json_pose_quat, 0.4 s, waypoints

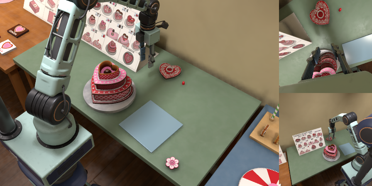R 553 20 154, -1 0 -100, -19 -98 0, 47. Base. Camera -253 -627 1074, 51 44 -74, 65 -76 -1
{"arm": {"position": [0.553, 0.020, 0.154], "rotation": [0.001, -0.995, 0.098, 0.005], "gripper": 0.047}, "base": [0.000, 0.000, 0.000]}

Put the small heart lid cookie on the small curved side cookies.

{"arm": {"position": [0.687, -0.020, 0.067], "rotation": [0.000, -0.999, 0.033, -0.001]}}
